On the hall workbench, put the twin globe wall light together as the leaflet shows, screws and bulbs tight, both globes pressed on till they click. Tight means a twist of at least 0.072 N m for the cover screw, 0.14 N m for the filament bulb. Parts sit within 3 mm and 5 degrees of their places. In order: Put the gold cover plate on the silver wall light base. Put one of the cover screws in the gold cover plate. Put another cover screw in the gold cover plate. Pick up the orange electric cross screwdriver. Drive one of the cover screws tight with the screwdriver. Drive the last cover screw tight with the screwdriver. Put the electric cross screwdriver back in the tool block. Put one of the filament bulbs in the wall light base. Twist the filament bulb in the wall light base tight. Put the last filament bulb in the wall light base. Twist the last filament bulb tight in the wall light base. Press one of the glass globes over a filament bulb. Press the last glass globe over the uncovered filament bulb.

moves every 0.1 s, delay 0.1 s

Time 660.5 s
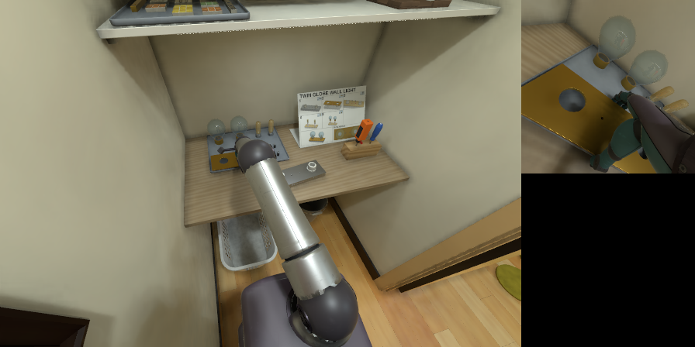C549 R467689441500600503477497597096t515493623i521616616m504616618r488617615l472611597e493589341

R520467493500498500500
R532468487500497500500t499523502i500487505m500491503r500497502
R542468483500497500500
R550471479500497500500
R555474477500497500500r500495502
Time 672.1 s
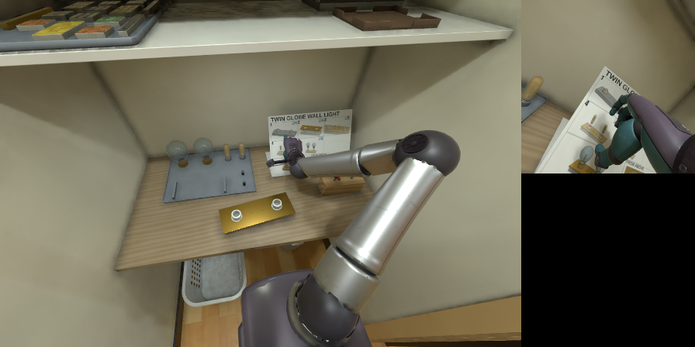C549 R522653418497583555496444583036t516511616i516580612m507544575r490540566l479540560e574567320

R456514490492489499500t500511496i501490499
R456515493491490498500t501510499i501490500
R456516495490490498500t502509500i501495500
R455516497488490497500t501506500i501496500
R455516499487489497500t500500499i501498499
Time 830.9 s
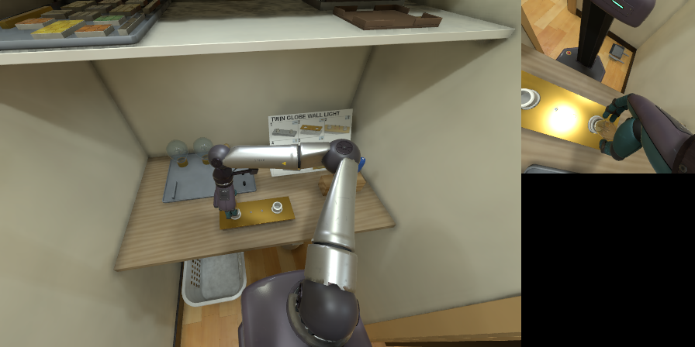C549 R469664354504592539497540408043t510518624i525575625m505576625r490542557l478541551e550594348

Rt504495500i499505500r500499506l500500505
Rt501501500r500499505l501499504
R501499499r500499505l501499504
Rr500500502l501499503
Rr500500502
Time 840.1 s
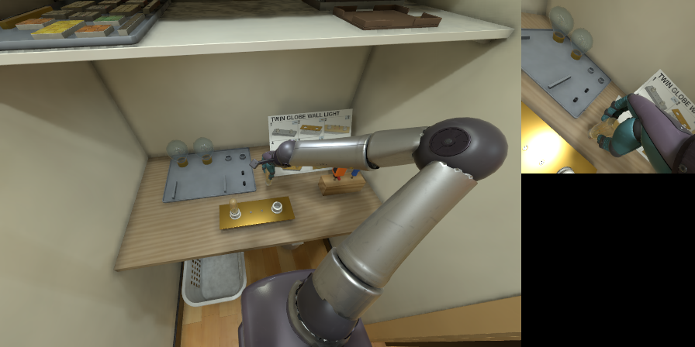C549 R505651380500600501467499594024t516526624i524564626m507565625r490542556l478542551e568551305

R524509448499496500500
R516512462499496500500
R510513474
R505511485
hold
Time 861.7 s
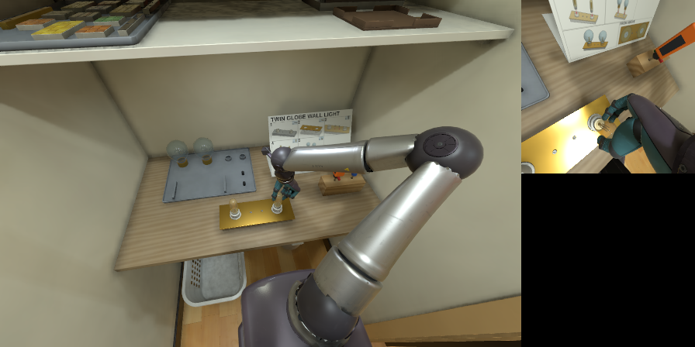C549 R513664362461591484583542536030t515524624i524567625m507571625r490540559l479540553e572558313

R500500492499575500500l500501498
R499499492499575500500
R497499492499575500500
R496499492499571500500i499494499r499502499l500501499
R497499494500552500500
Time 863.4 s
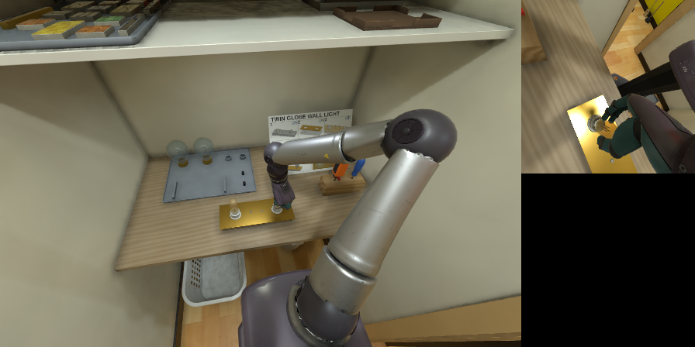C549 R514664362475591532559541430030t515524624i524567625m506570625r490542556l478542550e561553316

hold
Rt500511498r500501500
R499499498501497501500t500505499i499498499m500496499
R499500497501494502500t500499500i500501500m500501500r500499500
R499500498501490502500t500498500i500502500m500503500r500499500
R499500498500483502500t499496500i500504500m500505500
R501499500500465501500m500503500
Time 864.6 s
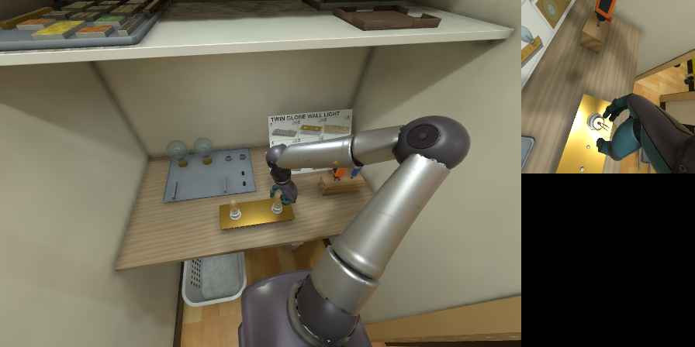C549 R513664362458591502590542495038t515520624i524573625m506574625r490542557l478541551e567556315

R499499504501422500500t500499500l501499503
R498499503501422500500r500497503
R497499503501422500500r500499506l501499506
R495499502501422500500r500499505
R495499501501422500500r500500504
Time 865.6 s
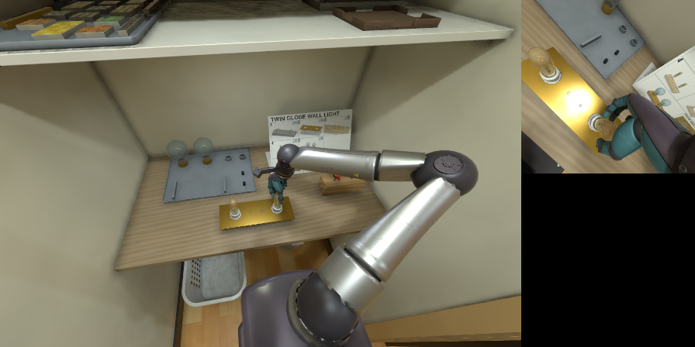C549 R512664362518591462460542581040t515519624i524574625m506574625r490540566l478539559e587576315

hold
hold
hold
hold
R501499498500502500500t500504500i500495500m500495500
R501499499500504500500
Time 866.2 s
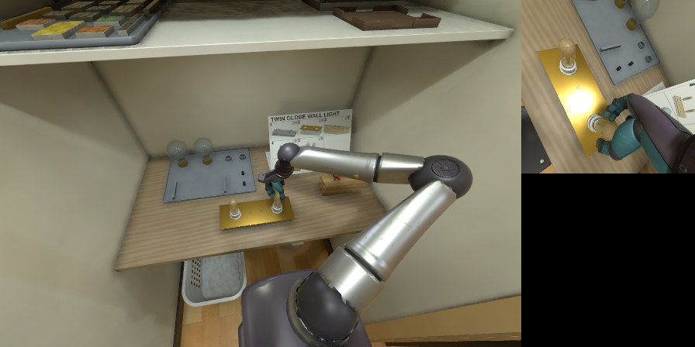C549 R512664362525591467445542572040t515519624i524574625m506574625r490540566l478539560e589580317

R501499499500506500500i500495500m500495500
R500500499500508500500t500498500i500495500m500495500
R501500499500516500500i500498500m499500500
R502500499500527500500t500505500i499499500m500498499
R504500499500544500500t501511499i499496499m500495498r500500497l501500498
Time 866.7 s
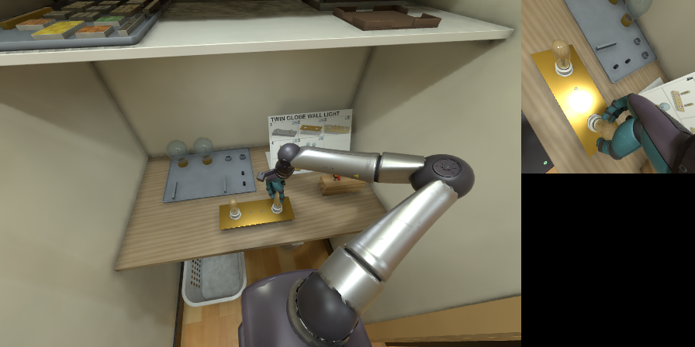C549 R512664362522591465452542577034t515520624i524568626m506570626r490540566l478539560e589579316

R505500500500558500500t501515497i499494498m500493497
R506500500500568500500t501512497m500492497r500500497l501501497
R506500498500573500500m499491497r500500497l501500497
R506500497500574500500l501500498e474471497
R506500496500575500500t501510498r500500497l500500498
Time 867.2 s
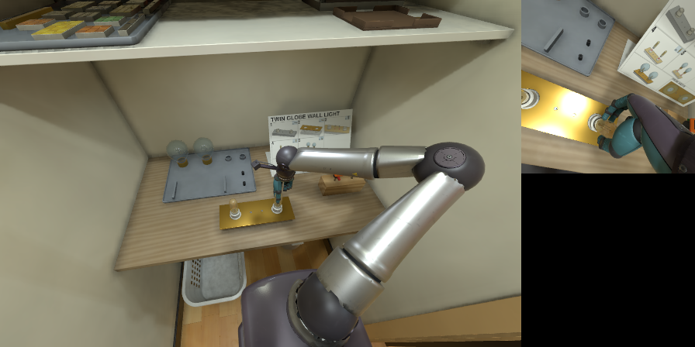C549 R512664362492591459515542590030t515525624i524568625m506571625r490540562l479540556e582568313

R506500495499575500500r500500497l500500498
R504500493499575500500
R503500493499575500500t500510498r500501497l500501498
R502500492499575500500
R500500492499575500500
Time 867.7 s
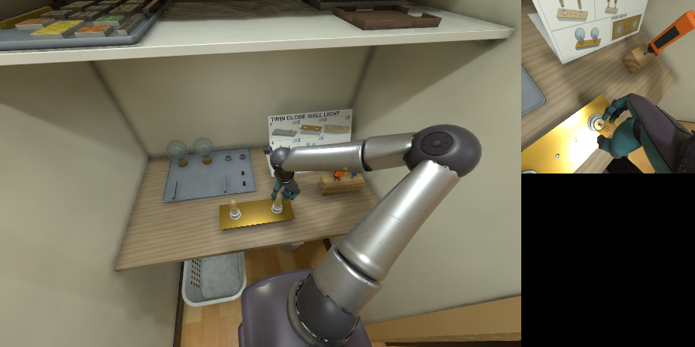C549 R513664362461591485583542536030t516525624i524568625m506571625r490540558l479540553e572558313

R499500492499575500500m500492498r500501499l500501498
R497499492499575500500
R496499492499571500500
R496499494500552500500t499511498r499502499
R497499495500530501500
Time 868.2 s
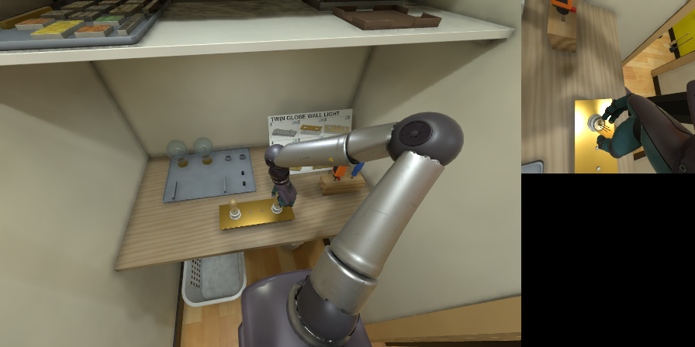C549 R513664362466591524576542449030t516524624i524568625m506570625r490541556l478542551e563554315

R498499497500513501500
hold
hold
hold
R500499499500500500500
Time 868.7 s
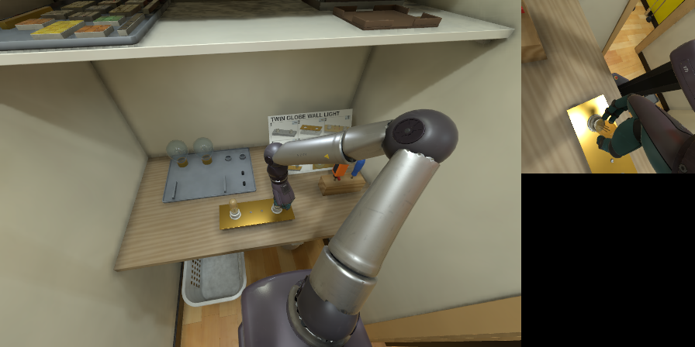C549 R513664361474591532559541431029t516524624i524567625m506570625r490543556l478542551e561553315

hold
hold
Rt498512497
R500499499500500500500
hold
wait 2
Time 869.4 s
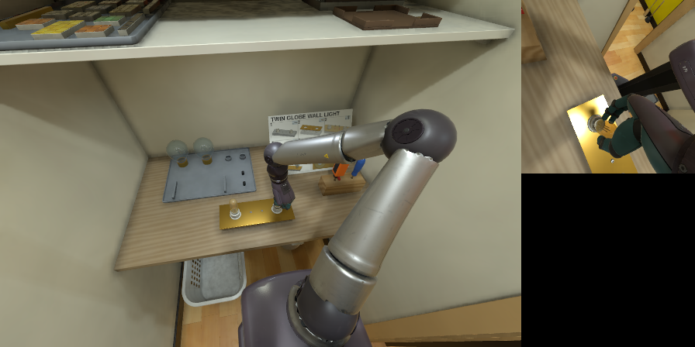C549 R514664362475591532559541430029t515524624i524567625m506570625r490543556l478542551e561554316

Rt499511497
R499500498501497501500t499505499i499498500m500497499
R499500498501494501500t500499500i500501500m500501500
R499500498501490501500t500498500i500502500m500503500
R499499498500483501500t499496500i500504500m500504500
R501499500500465501500t499497500
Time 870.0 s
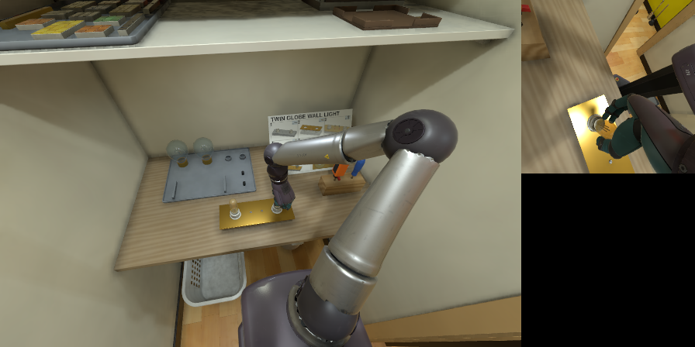C549 R513664361472591531563541434034t516522624i524569625m506571625r490543556l478542551e561554316

R502499502500446501500
R503500504500432500500
R502500505500425500500
R500500505500423500500i500501500r500499501l500499501
R499499505500422500500r500499502
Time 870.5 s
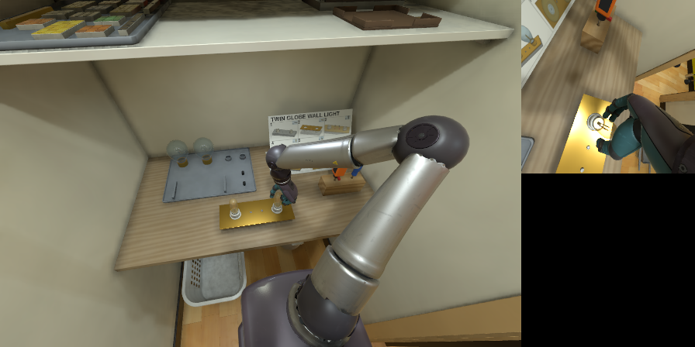C549 R513664362458591502591542495039t515519624i524572625m506574625r490543556l478542551e566556315

R498499504501422500500
R497499504501422500500r500498503l500500501
R496499503501422500500l501500501
R496499502501422500500r500500502l501500501
R495500501501422500500r500500503l501500502
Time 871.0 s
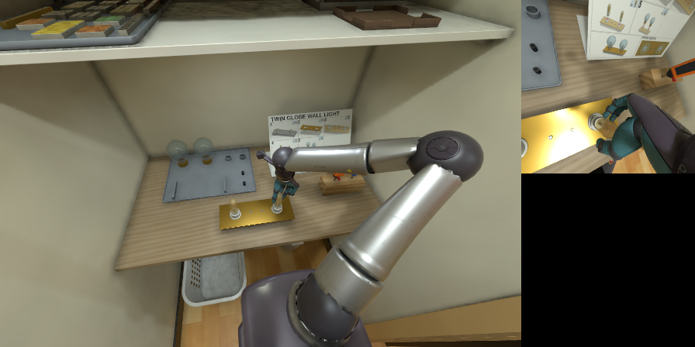C549 R512664362477590464549543576039t515519624i524573625m506574625r490540559l478541552e577562314

R495500500501422500500i500501500r500500503
R495500499501422500500
R496499498501425500500r500500502l500500502
R497499498500445500500r500500502
R499499498500467500500r500500502l501498503
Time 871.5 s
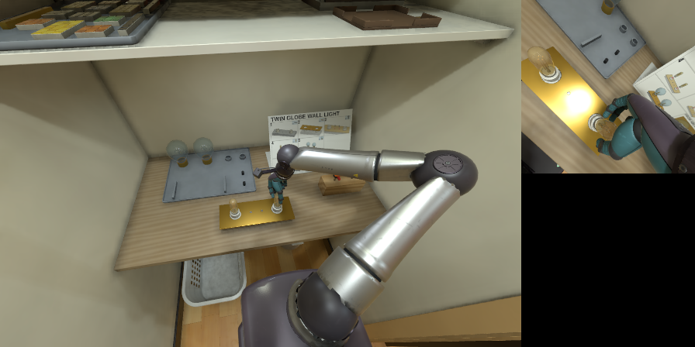C549 R512664362518591462460542581040t515519624i524574625m506574625r490540563l478541555e587576315

Rr500500502l501498503
Rm501501500r500500502l501499503
R500500499l500500502
hold
R500500499500501500500t500505500i500495500m500495500l500500501
R500500499500502500500
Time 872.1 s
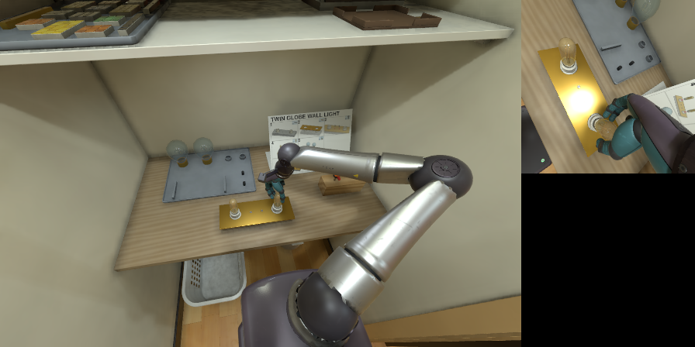C549 R512664362525591466445542572040t515519624i524574625m507575625r490540566l479539559e589580317

R500499499500504500500m500495500
R500499499500506500500t500499500i500496500m499500500
R500499499500508500500i500496500
R501500500500516500500i500495500
R502500500501527500500t500505499i499499499m500497499
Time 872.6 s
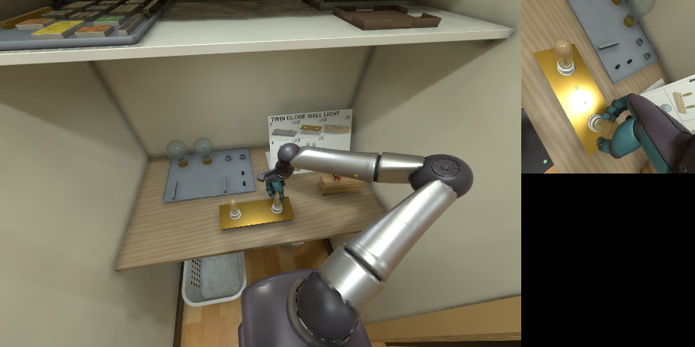C549 R512664362523591465449542575033t515521624i524568625m506571625r490540566l479539560e589579316

R504500500501544500500t501510499i499497499m500495499r500500497l501500498
R505499500501558500500t501507499i499499499m501496499l501500497
R506499499500568500500t501507499i499497499r500500497e479468494
R506500498500572500500t501507498i499496499m500494498r500500497l501500497
R506500497500574500500t501508498i499495499r500500497
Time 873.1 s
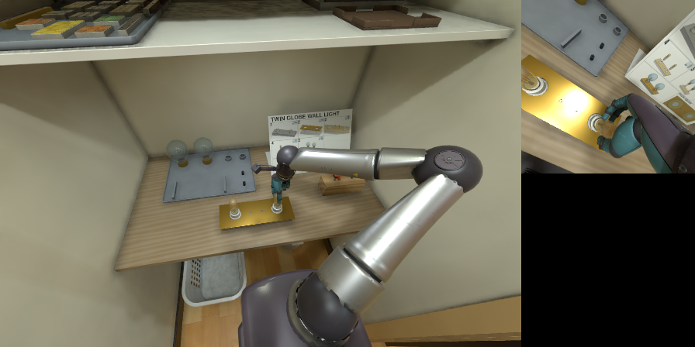C549 R512664362500591458497542591031t515524624i524568625m506571625r490540563l479539557e584570314

R505500496500575500500t501509498i499494499m499492498l500500498
R505500495500575500500t500510498r500500497l500500498
R504500494500575500500t500511498i499493499m500491498l500500498
R503500493499575500500r500501497l500501498
R502500492499575500500i499493498m500491497
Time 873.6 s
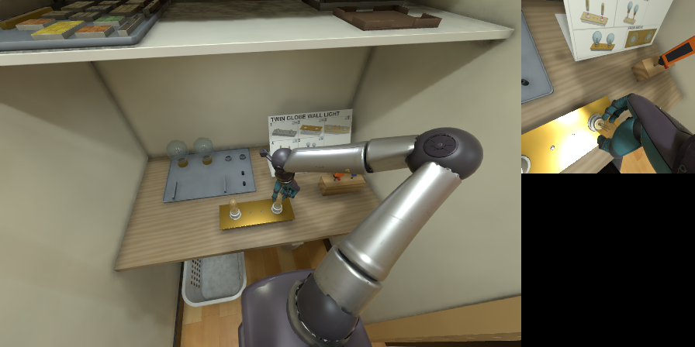C549 R513664362465591477574542552030t516525624i524568625m506571625r490540559l479539554e574560313

R500500492499575500500l500501499
R499500492499575500500
R497500492499574501500t500512497r500501499l500501499
R496499493499571501500
R496499494499552501500
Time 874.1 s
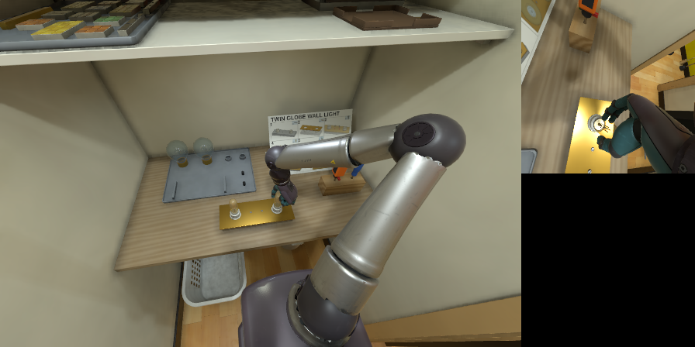C549 R513665362462591517584542465030t516524624i524567625m506570625r490541557l478540552e564555315

R497499496500531501500i499495499r499501499l500501499
hold
hold
hold
hold
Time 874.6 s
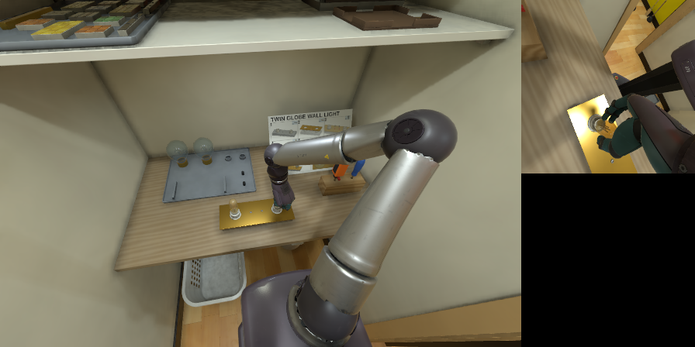C549 R513665361474591532559542431030t516524624i524567625m506570625r490542556l478542551e561554316

R500499499500500500500
hold
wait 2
R500499499500500500500
hold
Rt499512498r500501500
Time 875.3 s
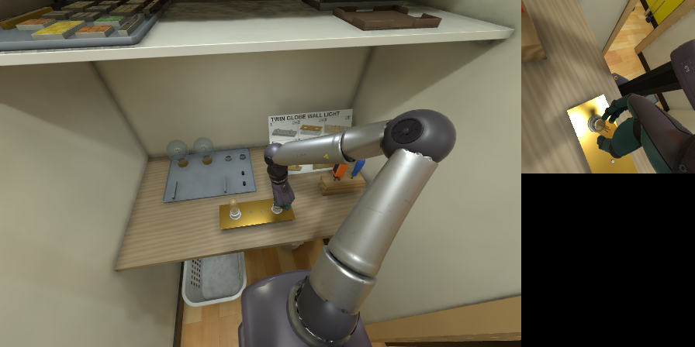C549 R513665362474591532559541431029t516524624i524567625m506570625r490542556l478542551e561554316

hold
Rm500493498
R500500498501498501500t500506499i500498500m500497499
R499500498501496501500t500500499i500501500m500501500r500499500
R499500498500492501500t500498500i500502500m500503500
R499499498500487501500t500496500i500504500m500504500
R500499499500473501500m500503500
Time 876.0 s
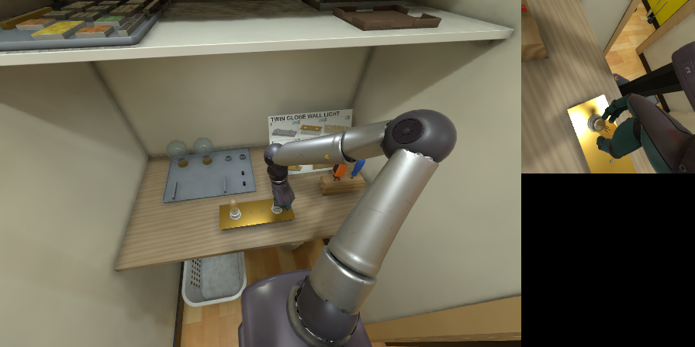C549 R513665362473591531561542433032t516523624i525569625m506571625r490542556l478542551e561554316

R502499502500454500500t500498500m500501500
R503500504500437500500
R502500505500427500500
R501500505500424500500
R500499504500423500500i500502500r500499502l500499502
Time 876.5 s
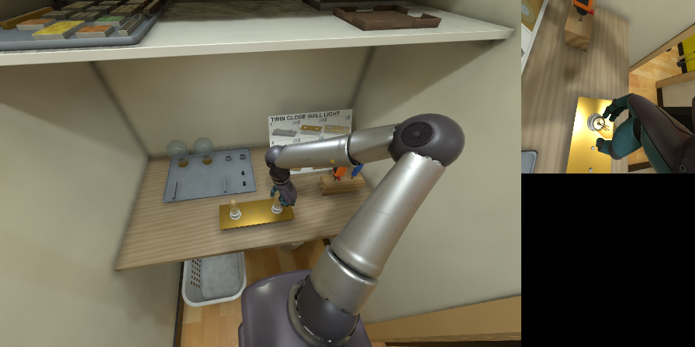C549 R513665362459591510588542479038t516520624i525572625m506574625r490542556l478542551e566556315

R499499504501422500500l501498502
R497499504501422500500i499501500r500500503l501499503
R497499503501422500500r500500504l501499504
R496499503501422500500t499500500i499500500r500499503l500499503
R495500501500422500500r500500502
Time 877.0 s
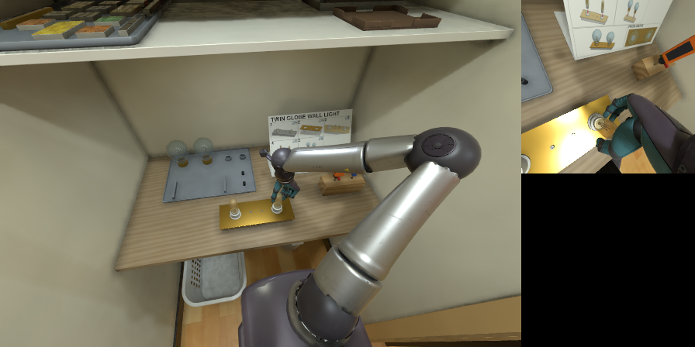C549 R513664362470591470563542565039t516520624i524574625m506574625r490542560l478540554e575562314

R495500500501421500500r500500502l500500502
R495500499501421500500r500500502
R495499498501422500500r500500502
R496499498501436500500r500500502l501500502
R498499499500459500500r500500502
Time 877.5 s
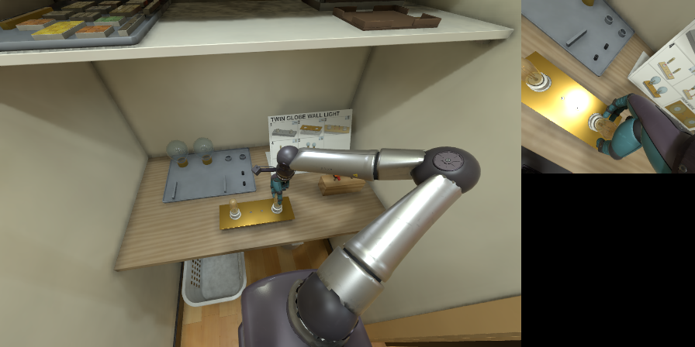C549 R512665362511591459474542587039t515520624i523574625m506574625r490541563l478540557e586574315

hold
Rr500499501l500500501
Rr500499501
hold
Rt500501500i500499500
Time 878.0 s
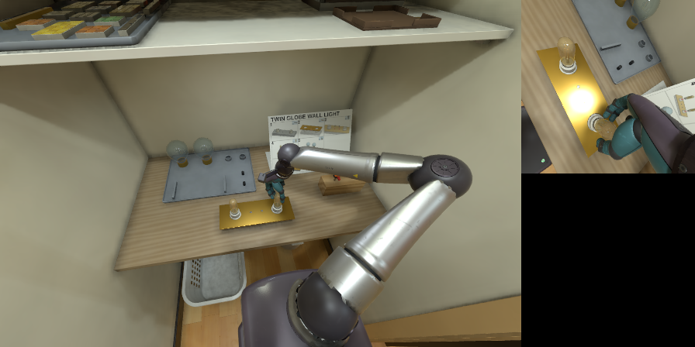C549 R512664362525591466445542572039t515520624i523574625m506574625r490540566l478539559e589580317

R500500499501501500500t500505500i500495500m500496500
R500500499501503500500
R500500499500505500500t500504500i500495500m500496500
R500499499500506500500t500499500i500499500m500496500
R500500499500512500500m500496500
R501500499500522500500t501507499i500496499m500498499
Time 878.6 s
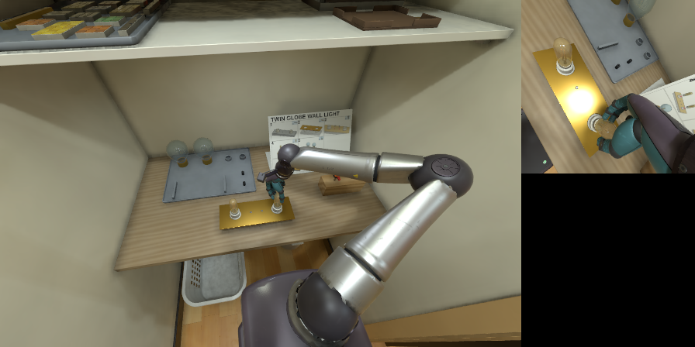C549 R512664362523591465449542575033t514521625i524570626m506570625r490540566l478539559e588579317

R503500499500538500500t502521495i499490497m500493497r500501498l501500498
R505500499500554500500t503525493i499489497m500491496r500500497
R506500500500566500500i498489497m500488496l501500497e480469494
R506500499500573500500t503524492i498487496m499486495r500500497e476468495
R506500498500576500500t503527491i498486496m499484494r500500497l500500498e473470498
